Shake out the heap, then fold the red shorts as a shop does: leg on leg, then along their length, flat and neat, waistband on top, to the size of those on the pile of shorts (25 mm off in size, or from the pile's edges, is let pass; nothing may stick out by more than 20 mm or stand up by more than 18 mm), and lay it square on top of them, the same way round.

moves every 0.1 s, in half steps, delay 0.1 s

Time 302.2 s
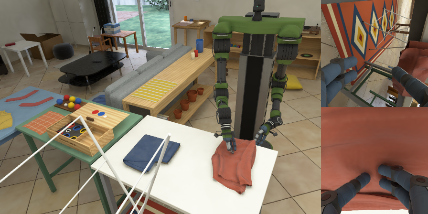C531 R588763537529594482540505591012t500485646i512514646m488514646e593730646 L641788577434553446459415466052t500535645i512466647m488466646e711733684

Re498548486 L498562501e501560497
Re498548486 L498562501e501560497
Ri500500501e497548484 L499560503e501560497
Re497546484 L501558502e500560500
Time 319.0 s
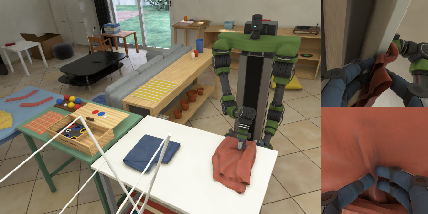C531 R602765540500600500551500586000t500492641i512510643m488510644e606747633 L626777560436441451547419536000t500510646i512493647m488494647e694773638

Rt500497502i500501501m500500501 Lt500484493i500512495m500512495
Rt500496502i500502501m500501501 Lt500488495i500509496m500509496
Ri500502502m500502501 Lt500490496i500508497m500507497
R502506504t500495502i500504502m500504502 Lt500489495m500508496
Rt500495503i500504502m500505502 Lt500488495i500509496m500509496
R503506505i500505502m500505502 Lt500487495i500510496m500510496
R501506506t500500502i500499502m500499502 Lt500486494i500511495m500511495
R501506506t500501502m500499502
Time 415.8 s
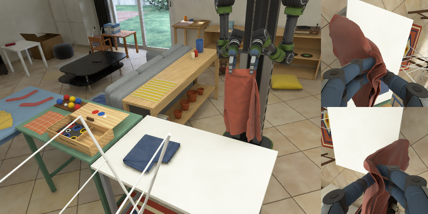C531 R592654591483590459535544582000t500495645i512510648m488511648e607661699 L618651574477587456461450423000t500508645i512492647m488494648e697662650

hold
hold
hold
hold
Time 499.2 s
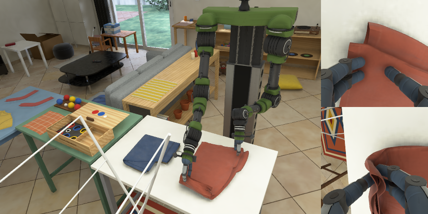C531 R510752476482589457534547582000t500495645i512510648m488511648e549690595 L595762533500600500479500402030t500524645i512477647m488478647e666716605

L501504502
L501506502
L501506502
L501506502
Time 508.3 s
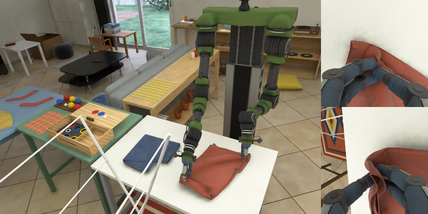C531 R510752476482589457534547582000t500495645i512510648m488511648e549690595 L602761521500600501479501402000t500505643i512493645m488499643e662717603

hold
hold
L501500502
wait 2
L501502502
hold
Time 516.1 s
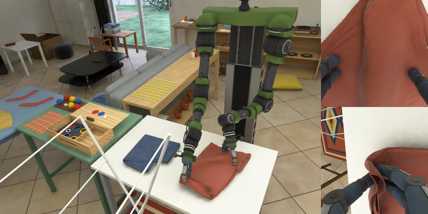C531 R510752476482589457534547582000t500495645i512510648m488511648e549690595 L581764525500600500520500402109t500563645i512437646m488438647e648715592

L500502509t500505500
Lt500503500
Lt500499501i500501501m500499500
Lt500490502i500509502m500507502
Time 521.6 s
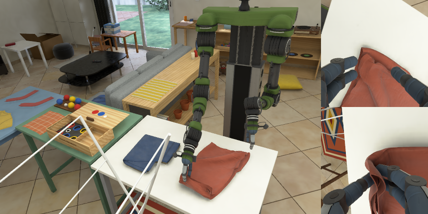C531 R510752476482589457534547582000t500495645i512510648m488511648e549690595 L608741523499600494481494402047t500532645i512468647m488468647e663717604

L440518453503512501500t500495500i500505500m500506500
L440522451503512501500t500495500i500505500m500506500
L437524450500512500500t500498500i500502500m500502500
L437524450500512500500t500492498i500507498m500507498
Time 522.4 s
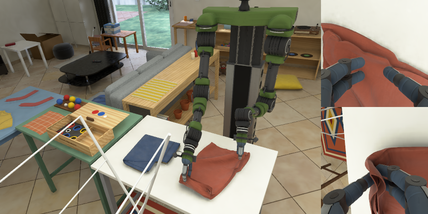C531 R510752476482589457534547582000t500495645i512510648m488511648e549690595 L589749507499600497469497405023t500520643i512479645m488480645e649715588

L438532458504510498500
L451534466504508498500
L462538476502508499500
L475542485
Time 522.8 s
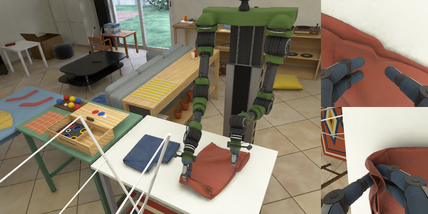C531 R510752476482589457534547582000t500495645i512510648m488511648e549690596 L579754501500600500464500407031t500525645i512477646m488476647e642713581

L485544492
L492534497
hold
hold
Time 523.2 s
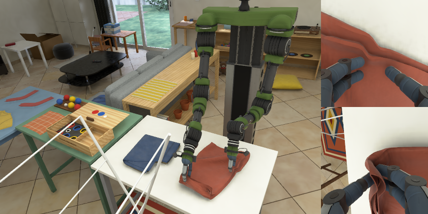C531 R510752476482589457534547582000t500495645i512510648m488511648e549690596 L577760499500600500462500407031t500525645i512477646m488476647e641712580

hold
hold
hold
L501502502
L501504502
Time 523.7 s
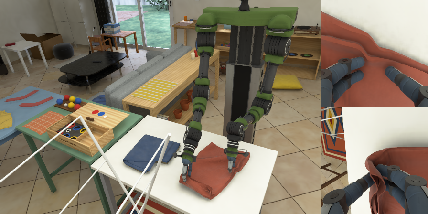C531 R510752476482589457534547582000t500495645i512510648m488511648e549690596 L577761499500600500462500407031t500525645i512477646m488476647e641712580

L501506502
L501506502
L501506502
hold
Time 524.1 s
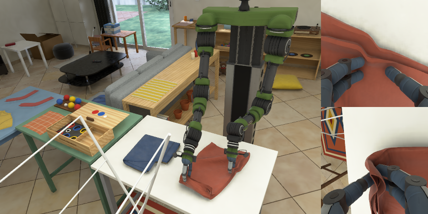C531 R510752476482589457534547582000t500495645i512510648m488511648e549690596 L577762499500600500462500407031t500525645i512477646m488476647e641712580

L501504502
L501504502
hold
L501502502
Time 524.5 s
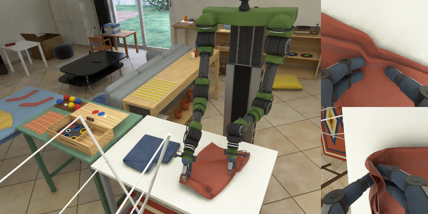C531 R510752476482589457534547582000t500495645i512510648m488511648e549690596 L577763499500600500462500407031t500525645i512477646m488476647e641713580

Lt500494499i500505499m500505499
L501502502t500488496i500510497m500510497
Lt500483494i500513496m500514496
L501502502t500490497i500509498m500509498
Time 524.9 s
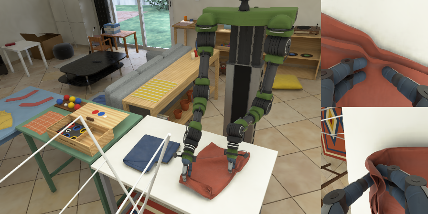C531 R510752476482589457534547582000t500495645i512510648m488511648e549690596 L577763499500600500462500407012t500514642i512485644m488485644e641713580

Lt500498500i500503500m500503500
L501502502t500503503i500500502
Lt500504503i500498502m500498502
L501502502t500504502
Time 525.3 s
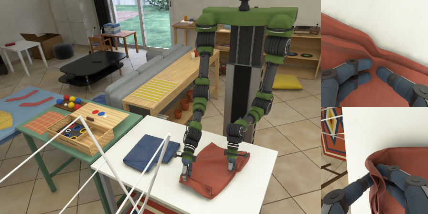C531 R510752476482589457534547582000t500495645i512510648m488511648e549690596 L577764499500600500462500407007t500512642i512488645m488488644e642713580

L501502502
Lt500502501m500499501
L501502502t500502501i500498501m500498501
hold
L501504502t500502501
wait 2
Li500498501
Lt500503501i500497501m500496501
Lt500505501i500494501m500494501
Lt500507501i500493501m500492501
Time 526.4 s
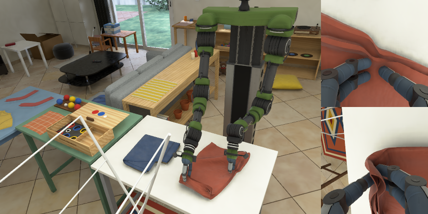C531 R510752476482589457534547582000t500495645i512510648m488511648e549690595 L577764499500600500462500407011t500515644i512487645m488487645e641712580

Li500493501
Lt500507502i500493502m500492502
L502502504t500504502i500495502m500495502
Lt500503501i500497501m500497501
L502504504t500497499i500502500m500502500
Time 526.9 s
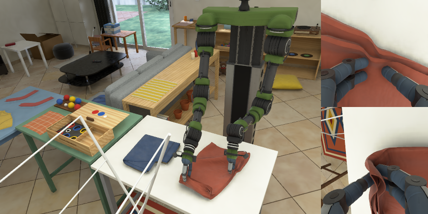C531 R510752476482588457534547582000t500495645i512510648m488511648e549690595 L577764499500600499462499407020t500519645i512482646m488482646e641713580

Lt500493498i500505499m500506499
Lt500490497i500507498m500507498
Lt500487495i500510497m500510497
Lt500489496i500510497m500509497
Lt500492497i500508498m500508498
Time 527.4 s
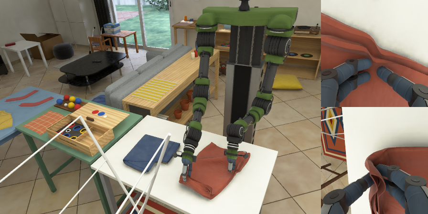C531 R510752476482589457534547582000t500495645i512510648m488511648e549690595 L577764499500600500462500407001t500508641i512490644m488490644e642713580

Lt500497499i500504499m500504499
L501502502t500501502i500500501m500500501
Lt500503503i500498502m500499502
Lt500504503i500497502m500497502
Li500497502
L501504502t500503502m500497502
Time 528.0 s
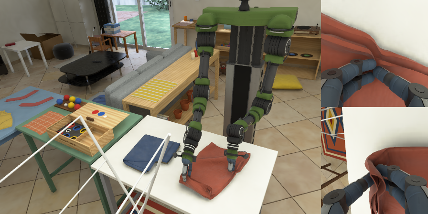C531 R511752476482589457534547582000t500495645i512510648m488511648e549690595 L577765499500600500462500407000t500508643i512494644m488493644e642713580

Lt500503502i500497502
Lt500504502i500496502m500496502
Lt500506502i500494502m500494502
Lt500507502i500493502m500493502
L501504502i500492502m500493502
Lt500507502i500492503m500492503
Lt500500502i500499503m500498503
L502504504t500499501i500500502m500500502
L502504504t500498501i500502501m500502501
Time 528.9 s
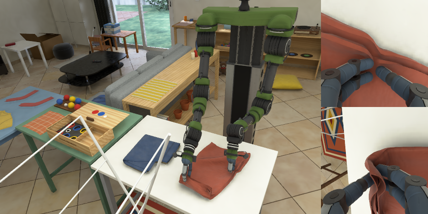C531 R510752476482588457534547582000t500495645i512510648m488511648e549690595 L577764499500600499462499408002t500510645i512491646m488491645e641712580

L502504504t500496501i500503501m500503501
Li500503501m500503501
Lt500495500i500504501m500504501
Lt500494499i500505500m500505500
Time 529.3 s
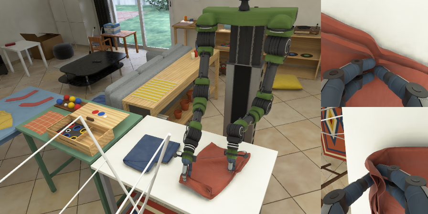C531 R510752476482588457534547582000t500495645i512510648m488511648e549690595 L577764499500600499462499407000t500507646i512493647m488494647e641712580

L501504502i500505500m500505500
Lt500496498i500503499m500503499
L501504502t500489494i500508496m500509496
Lt500483491i500513494m500513494
L501502502t500481490i500514493m500515493
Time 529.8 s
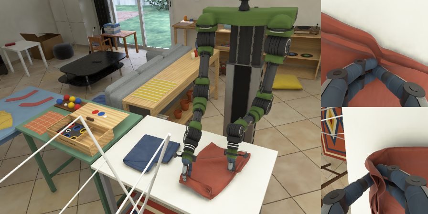C531 R510752476482589457534547582000t500495645i512510648m488511648e549690595 L577764499500600500462500407000t500505646i512496647m488496647e641713580

L501502502
hold
hold
L502504504
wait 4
L501494502
L502488504
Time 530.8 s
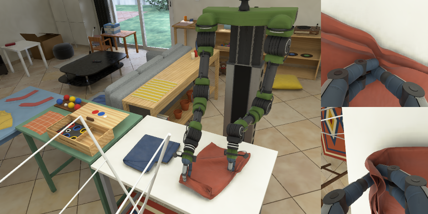C531 R510752476482589457534547582000t500495645i512510648m488511648e549690595 L577764499500600499462499407000t500504645i512498646m488498646e642713580

L502480504502500499500
L502472504
L502466504
L502464504
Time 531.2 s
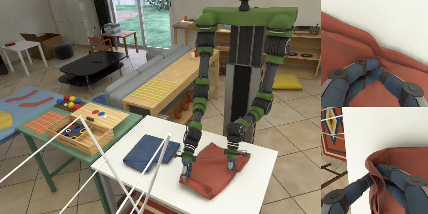C531 R510752476482589457534547582000t500495645i512510648m488511648e549690595 L577762499500600500462500407000t500502645i512498646m488498646e641713580

L502462504
L501462502
L501462502
L501464502
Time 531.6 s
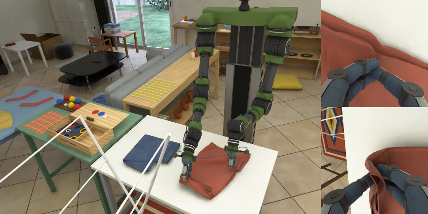C531 R510752476482589457534547582000t500495645i512510648m488511648e549690596 L577756500500600500462500407000t500502645i512498646m488498646e641712579

L501468502
L501472502t500503500i500498500m500498500
L501480502
Li500499500m500499500
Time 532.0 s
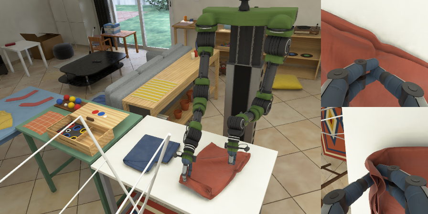C531 R510752476482589457534547582000t500495645i512510648m488511648e549690596 L577751500500600500462500407000t500504645i512496646m488497647e641712579

Lt500490495i500508496m500508496
Lt500492497i500506498m500506498
Lt500498500i500502500m500502500
Li500501500m500501500
Lt500500501i500501500m500500499
Li500501500
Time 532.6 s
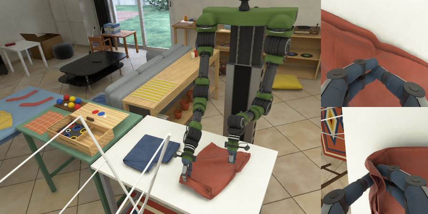C531 R510752476482589457534547582000t500495645i512510648m488511648e549690596 L577750500500600500462500407000t500504646i512496647m488496647e640712579

Li500501500
Lt500500499i500500499m500501500
Li500500499m500501500
hold
L501506502t500503500i500498500m500498500
L502516504t500502500i500499500m500499500
L502528504t500511500i500490500m500490500
L501534506t500509501i500493501m500493501
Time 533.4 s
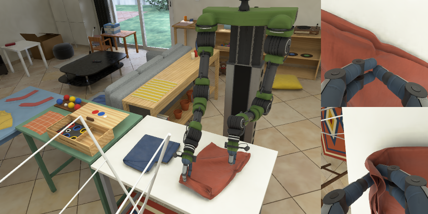C531 R510752476482589457534547582000t500495645i512510648m488511648e549690596 L577752500500600500462501407000t500508645i512493646m488493647e641712579

L501540506t500509500i500490500m500490500
L501542506t500513500i500486500m500485500
L500538504t500518500i500481500m500480500
L500536504t500515500i500484500
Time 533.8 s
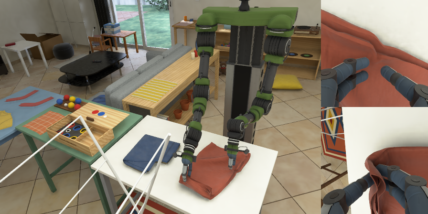C531 R510752476482589457534547582000t500495645i512510648m488511648e549690596 L577759500500600500462501407030t500524645i512478647m488477647e642713580

L500524504
hold
hold
hold
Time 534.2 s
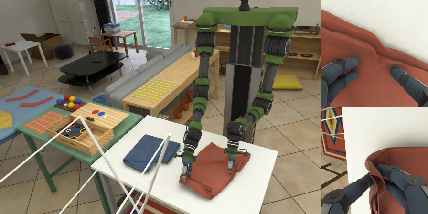C531 R510752476482589457534547582000t500495645i512510648m488511648e549690596 L577762501500600500462501407048t500533645i512468646m488468647e642713581

L501500502
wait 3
L501502502
L501504502
L501506502
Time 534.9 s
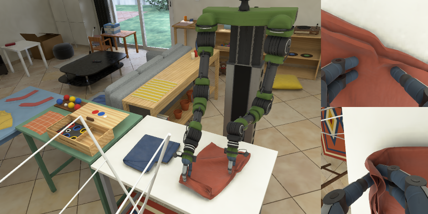C531 R510752476482589457534547582000t500495645i512510648m488511648e549690596 L577762501500600500462501407048t500533645i512468646m488468647e642713581

L501506502
L501506502
L501506502
L501508502
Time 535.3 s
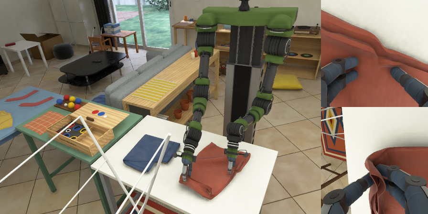C531 R510752476482589457534547582000t500495645i512510648m488511648e549690596 L577763501500600500462500407048t500533645i512468646m488468647e642713581

L501508502t500499500i500501500m500502499
Lt500492498i500506499m500507498
Lt500485496i500511498m500512497
L501502502t500483495i500513497m500514497
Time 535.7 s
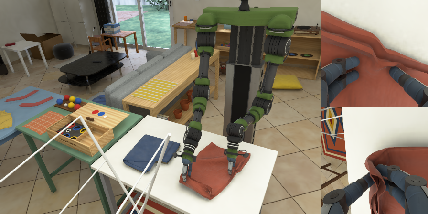C531 R510752476482588457534547582000t500495645i512510648m488511648e549690596 L577764501500600500462500408042t500529644i512471646m488471646e642713581

Lt500489498i500509499m500510499
L501502502t500497500m500505500
Lt500501502i500501501m500501501
L501502502t500503502i500500501m500499501
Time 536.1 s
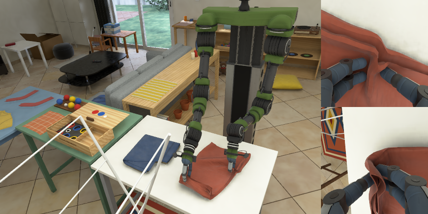C531 R510752476482589457534547582000t500495645i512510648m488511648e549690595 L577764501500600500462501407020t500518642i512480645m488481644e642713581

Lt500503502i500499501
L500504500i500499501m500499501
Lt500503501
Li500499501m500498501
Lt500502501i500499501m500498501
Lt500504501i500497501m500496501
Lt500507501i500494501m500493501
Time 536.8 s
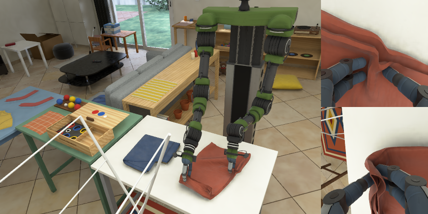C531 R510752476482588457534547582000t500495645i512510648m488511648e549690595 L577764500500600500462500407025t500521644i512479646m488480645e642713580

L501504502t500508501i500493501m500492501
Lt500508501i500492501m500492501
Lt500507501i500493501m500492502
Lt500506501i500493501m500492502
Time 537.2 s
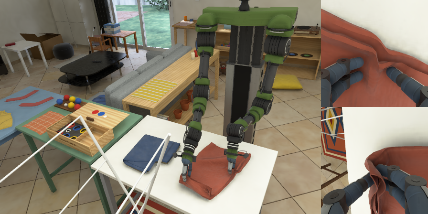C531 R510752476482588457534547582000t500495645i512510648m488511648e549690595 L577764500500600500462500407037t500528645i512474646m488475646e642713580

hold
Lt500501501i500498501m500498501
Lt500493499i500505500m500504500
L502504504t500485496i500511498m500510498
Lt500480493i500515496m500514496
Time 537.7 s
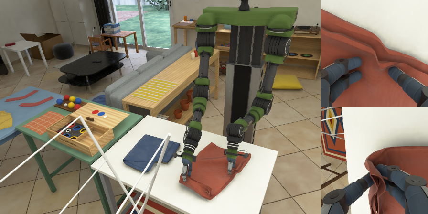C531 R510752476482588457534547582000t500495645i512510648m488511648e549690595 L577764500500600500462500407035t500527645i512474646m488475646e642713580

L501504502t500486495i500512497m500512497
L500502500t500495499i500506499m500506499
L500502500t500502502i500501501m500501501
Lt500504503i500498502m500498502
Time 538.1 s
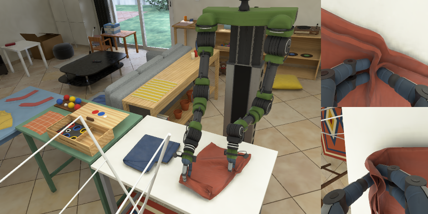C531 R510752476482589457534547582000t500495645i512510648m488511648e549690595 L577765500500600501462501407009t500512641i512486643m488487643e642713580

L501504502t500504503
Lt500504503i500498502m500497502
Li500498502
L501504502t500503502
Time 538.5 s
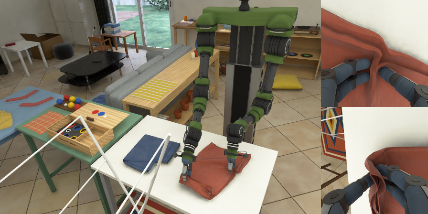C531 R511752476482588457534547582000t500495645i512510648m488511648e549690595 L577764500500600500462500407013t500516643i512485645m488486644e642713580

Lt500503501
Lt500505501i500496501m500496501
Lt500507501i500493501m500493501
Lt500508502i500492502m500492502
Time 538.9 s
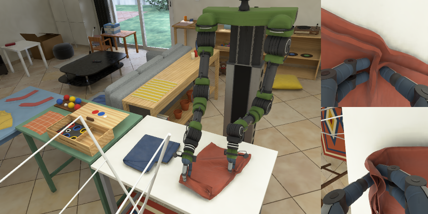C531 R510752476482588457534547582000t500495645i512510648m488511648e549690595 L577764500500600500462500407017t500518644i512484645m488484645e642713580

L501504502i500492502m500492502
Lt500506501i500492501m500492502
Lt500504501i500494502m500494502
hold
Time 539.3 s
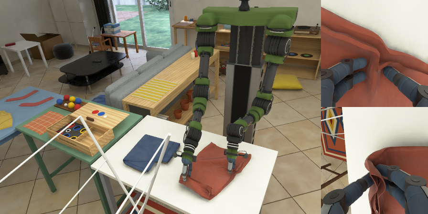C531 R510752476482588457534547582000t500495645i512510648m488511648e549690595 L577764500500600500462500407027t500523645i512479646m488479646e642713580

Lt500501500i500498501m500497501
L503506501t500491497i500506499m500506499
L503504501t500482493i500513496m500513496
Lt500478491i500516494m500516494
Lt500484493i500514495m500514495
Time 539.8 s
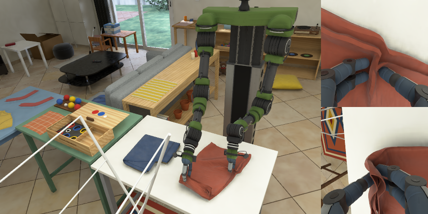C531 R510752476482589457534547582000t500495645i512510648m488511648e549690595 L577765500500600500462501407002t500508640i512489643m488489643e642713580

L500502500t500492498i500508498m500508498
Lt500498501i500503500m500503500
L501504502t500501502i500500501m500501501
L501504502t500503502i500499501m500500501
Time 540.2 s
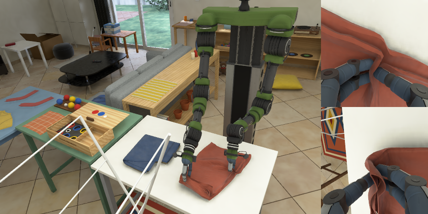C531 R510752476482588457534547582000t500495645i512510648m488511648e549690595 L577765500500600500462500407000t500507641i512490643m488490644e642713580

Lt500504503i500498502m500498502
Lt500504503
Lt500505503i500497502m500497502
L500506500t500506503i500496502m500495502
